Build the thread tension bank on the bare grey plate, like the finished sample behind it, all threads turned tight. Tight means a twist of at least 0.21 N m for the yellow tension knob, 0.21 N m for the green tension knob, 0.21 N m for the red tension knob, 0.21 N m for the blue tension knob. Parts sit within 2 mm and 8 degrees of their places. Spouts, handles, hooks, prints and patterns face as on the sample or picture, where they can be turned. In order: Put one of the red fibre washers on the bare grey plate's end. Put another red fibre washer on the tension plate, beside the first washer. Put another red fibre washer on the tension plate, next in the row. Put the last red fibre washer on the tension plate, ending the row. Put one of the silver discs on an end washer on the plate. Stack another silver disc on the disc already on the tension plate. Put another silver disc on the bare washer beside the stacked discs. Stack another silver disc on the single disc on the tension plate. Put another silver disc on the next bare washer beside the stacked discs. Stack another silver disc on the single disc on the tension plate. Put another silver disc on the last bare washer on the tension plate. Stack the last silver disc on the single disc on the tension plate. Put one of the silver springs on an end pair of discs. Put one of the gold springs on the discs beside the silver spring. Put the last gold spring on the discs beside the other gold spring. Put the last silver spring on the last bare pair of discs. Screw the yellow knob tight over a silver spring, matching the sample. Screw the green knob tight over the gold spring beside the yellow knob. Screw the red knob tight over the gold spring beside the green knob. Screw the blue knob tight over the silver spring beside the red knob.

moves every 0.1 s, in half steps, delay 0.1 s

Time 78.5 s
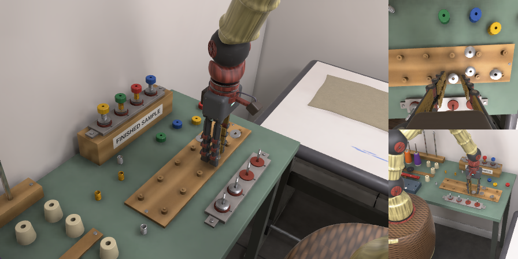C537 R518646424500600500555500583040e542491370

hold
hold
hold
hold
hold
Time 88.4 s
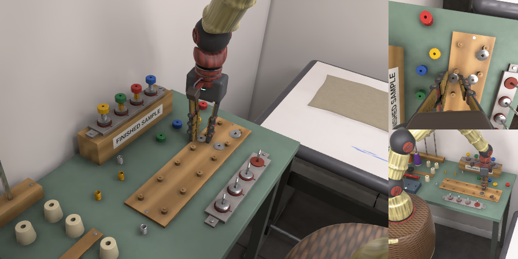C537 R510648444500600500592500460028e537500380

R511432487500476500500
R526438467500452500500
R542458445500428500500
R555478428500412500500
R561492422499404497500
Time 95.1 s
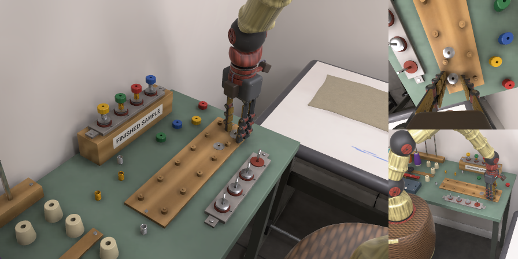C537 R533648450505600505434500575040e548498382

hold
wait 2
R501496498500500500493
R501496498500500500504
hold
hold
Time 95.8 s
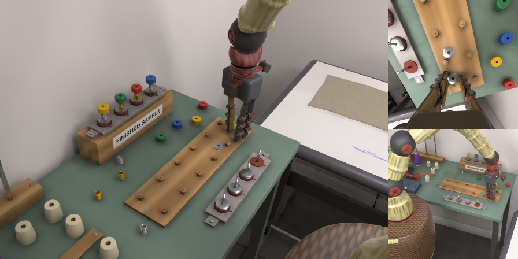C537 R533648450505600504434500575028e548498382

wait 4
R501486498
R501472496
R502454494500510500500
R504442489500522500500
R511444474499546502500
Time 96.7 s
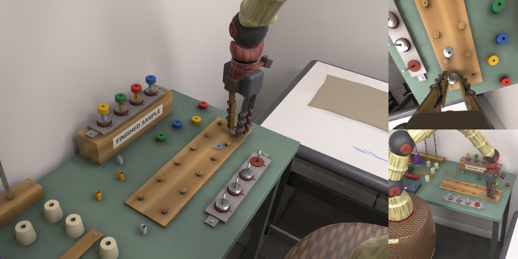C537 R533643450505600504436500577028e549495379

R518456455499570504500
R524476443496584505500
R528488438497588503500
R529496436499588504500
R527498435501584504500
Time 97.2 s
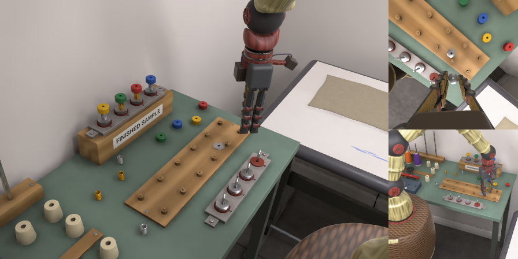C537 R538634438503600500495500600028e553486370

R525500439501576504500
R522500444501564503500
R516502459499538502500
R510502478
R506502489
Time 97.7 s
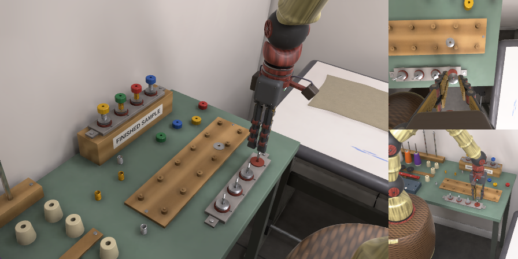C537 R545635423500600501556500583028e558481362

R502500494
hold
hold
R498498499
R497500501
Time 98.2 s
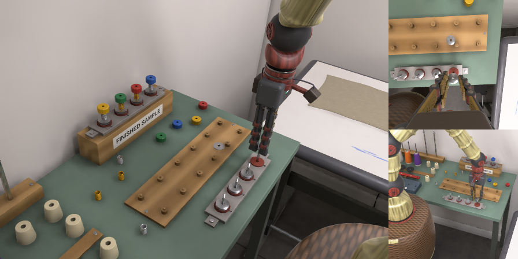C537 R545635423500600500555500583028e558482362

R500504500
R501506498
R501506498
R501506498
R501506498
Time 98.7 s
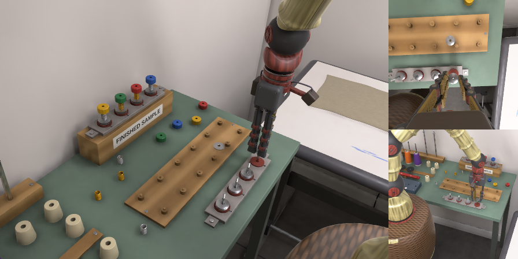C537 R545638423500600500555500583028e557483364

R501504498
hold
R499498497
hold
hold
R501506498
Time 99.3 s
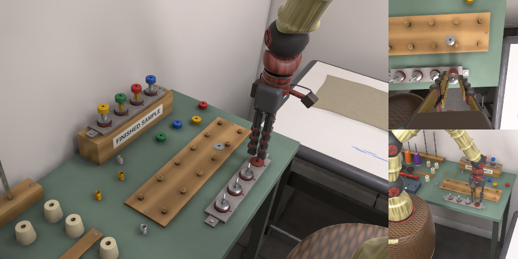C537 R545639423500600500555500583028e557484365

R501518498
R499528497
R501530498
R501524498
R501514496
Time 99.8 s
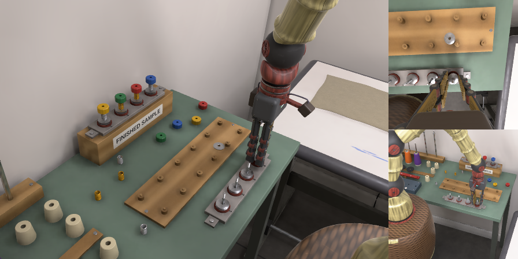C537 R545646423500600500555500583028e556487368

hold
R499498496
hold
hold
R501498498500500500512
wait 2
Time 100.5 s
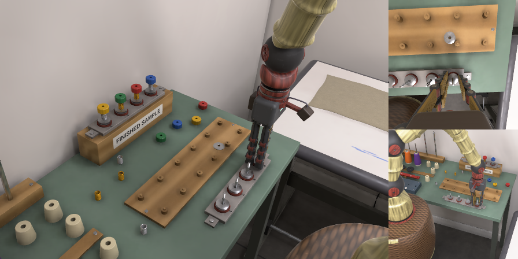C537 R545647423500600500555500583028e556488370

hold
hold
hold
hold
hold
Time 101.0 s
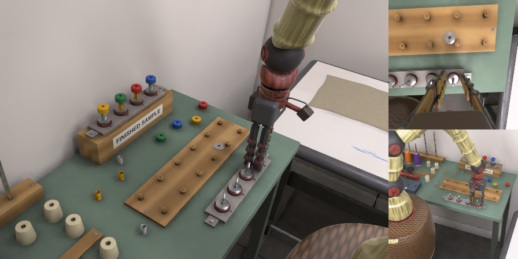C537 R545647423500600500555500583040e556488370

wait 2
R501484496
R501472498
R496454501
R490442505
R471448515500492500500
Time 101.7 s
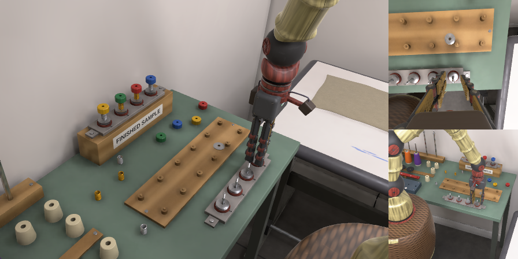C537 R545642424500600500555500583040e557485366

R452466528500482500500
R434488538500476500500
R425502546500474500500
R431512540500478500500
R447514530500482500500
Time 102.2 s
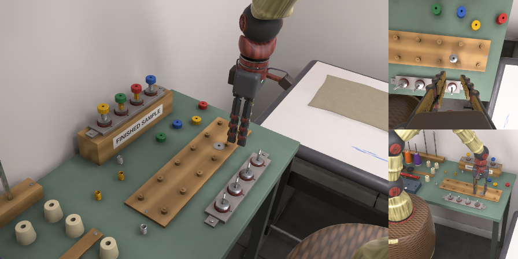C537 R530635432500600500541500591040e550485368

R466512518502488501500
R484508509501494503500
R496504501
hold
hold
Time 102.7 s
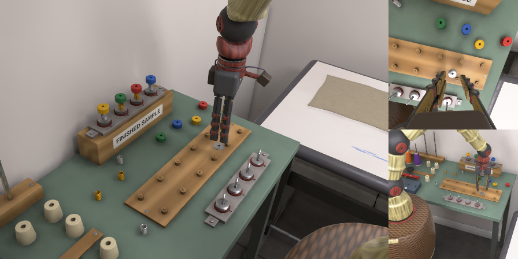C537 R522639437500600500532500595040e545490373

hold
R499508496
R498522495
R499536496
R499538497
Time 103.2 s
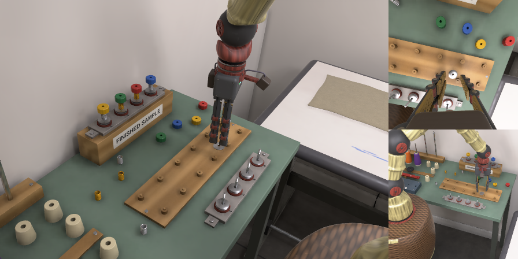C537 R522642437500600500532500595040e545492374

R501530496
R501514496
R501504496
hold
hold
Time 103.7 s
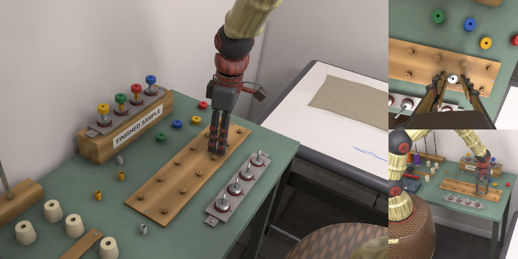C537 R521648437500600500532500595040e543496377

R501502496500500500490
R501502496500500500490
R501502496500500500490
hold
hold
R501502496500500500485
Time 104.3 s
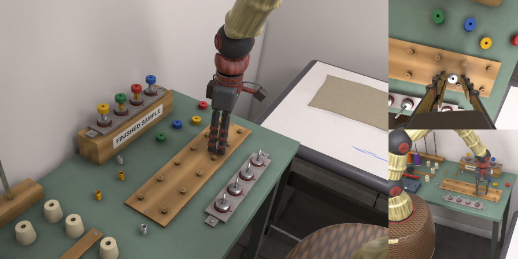C537 R521648437500600500532500595039e543496377

hold
hold
hold
hold
hold
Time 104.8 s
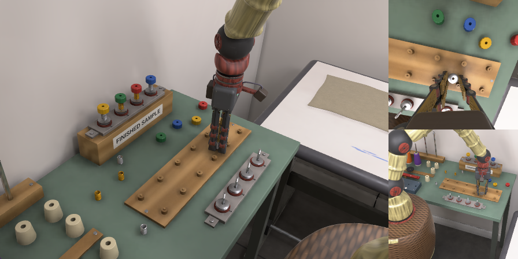C537 R521648437500600500532500595029e543496377

R499502496500500500492
hold
hold
R501490496500500500504
R502476494
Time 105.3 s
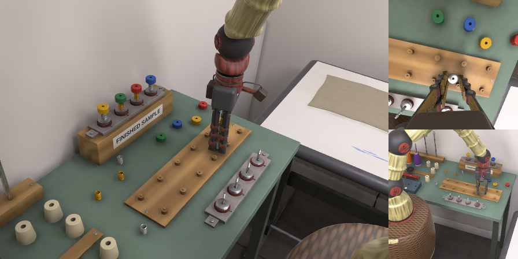C537 R521648437500600500532500595028e543496377

R504450495500502500500
R510434491500506500500
R526440481500512500500
R546456471500518500500
R565474459500522500500
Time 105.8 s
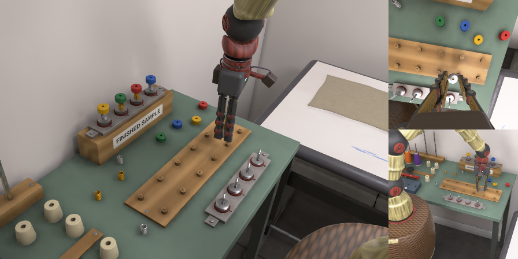C537 R525636435499600501538500592028e547488370

R576488452499524497500
R571500455499522497500
R557504463498518499500
R538504475
R523502483
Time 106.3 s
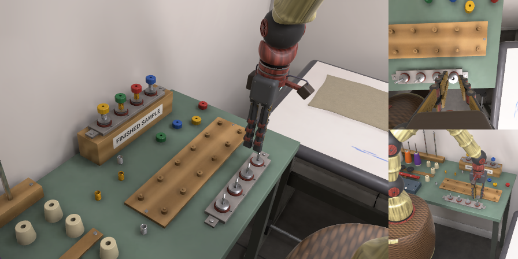C537 R543635424499600500555500583028e556482363

R510500491501500498500
hold
hold
hold
R501500498
R500504500
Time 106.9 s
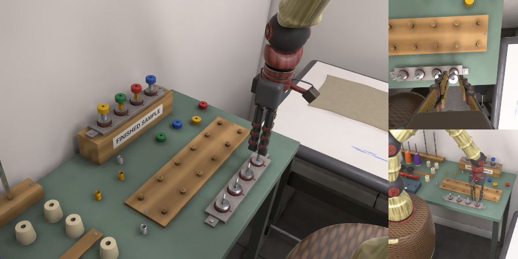C537 R545635423500600500555500583028e557482362

R500506500
R501508498
R501516498
R501524498
R501528498
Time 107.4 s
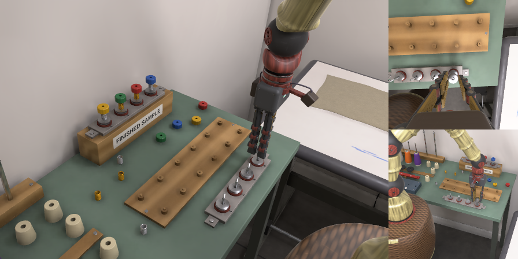C537 R545640423500600500555500583028e557485366

R501528498
R501522496
R501512496
R499502497
R499498497
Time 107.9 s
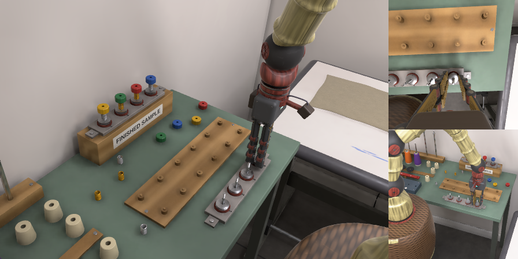C537 R545646423500600500555500583028e556488369

hold
hold
R501498498500500500512
hold
hold
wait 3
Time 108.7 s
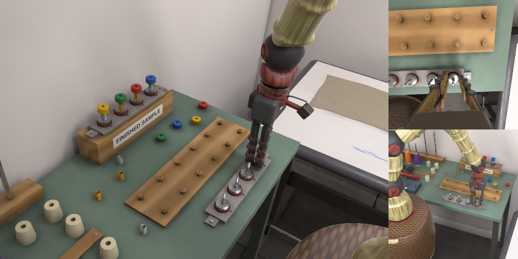C537 R545646423500600500555500583031e556488369

hold
R501496496
hold
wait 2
R501486498
R499472497
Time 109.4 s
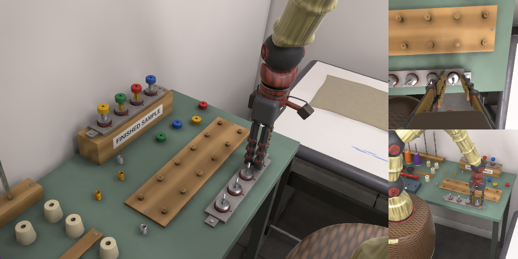C537 R545646423500600500555500583040e556488369

R496454494
R488444485500500500486
R469452472
R452470456
R435486444
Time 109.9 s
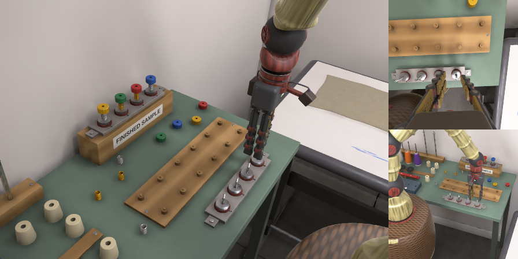C537 R541635420500600500555500583040e556481361

R426494438
R424498433
R424498433
R424500431
R422500433
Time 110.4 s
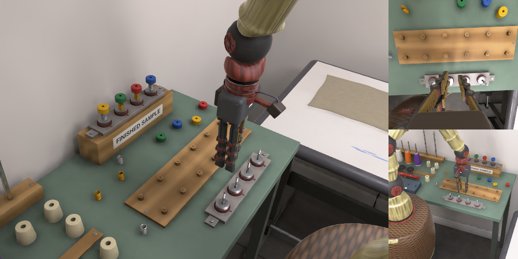C537 R522634404501600501555499583026e547478351

R422500433
R422500433
R424500433
R424500433
R423502435
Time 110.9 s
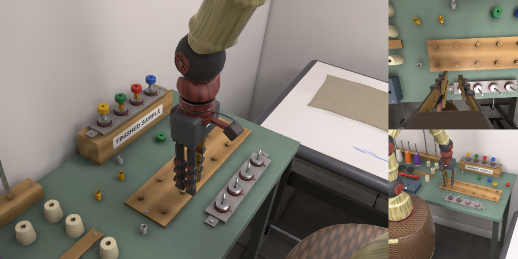C537 R498635384501600501555499583026e535478341

R426506438
R438512447
R453514458
R469512474
R484510486
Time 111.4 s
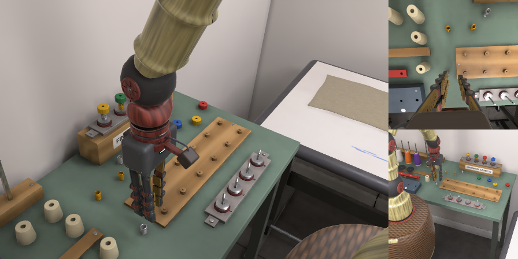C537 R481638370501600501555499583026e526480337

R496506494
hold
hold
hold
hold
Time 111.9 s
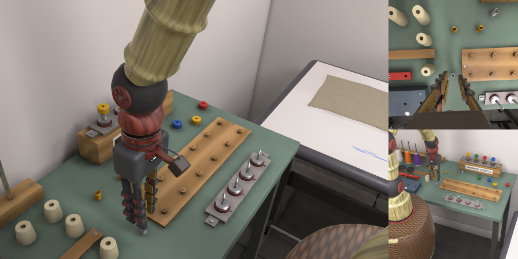C537 R479639368500600500555500583026e525481337

hold
R503498503
hold
hold
hold
R503510497
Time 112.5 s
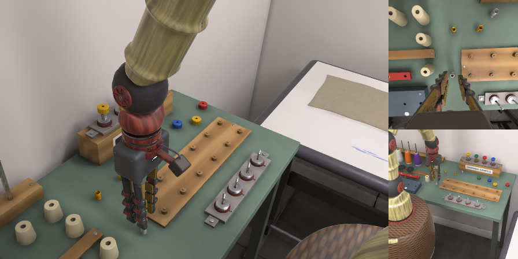C537 R479639369500600500555500583026e525481337

R504524495
R503536497
R503540499
R503530499
R503518499
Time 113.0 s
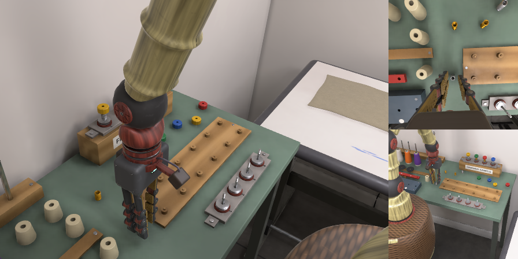C537 R479647368500600500555500583026e520486340

hold
hold
hold
R502498501500500500482
hold
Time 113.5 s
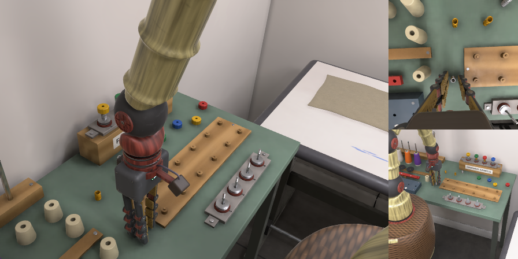C537 R479650368500600500555500583026e519487341

hold
hold
hold
hold
hold
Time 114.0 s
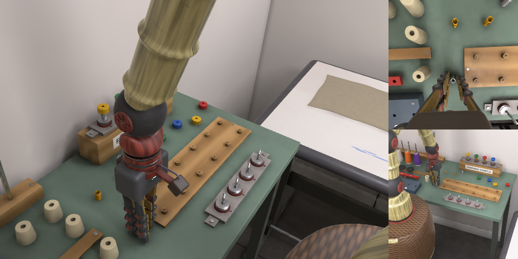C537 R479650368500600500555500583015e519487341

hold
hold
R502496501500500500496
hold
hold
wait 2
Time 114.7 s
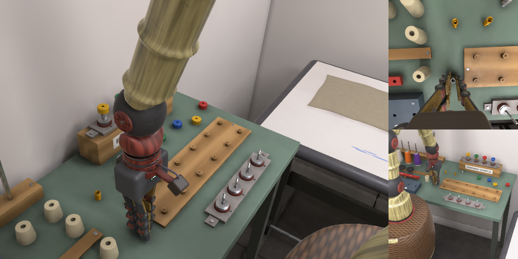C537 R479650368501600500555500583011e519487341

hold
R502488501
R504474501
R504452499
R508438501
R518438508
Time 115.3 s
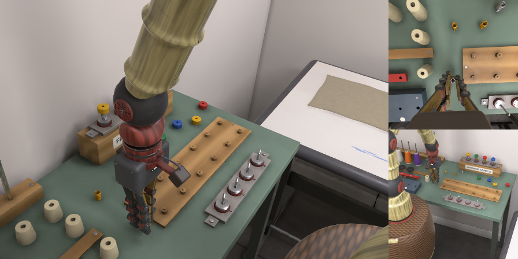C537 R480643368500600500555500583011e522484339

R537450515
R559468525
R577482533
R589492537
R593496538
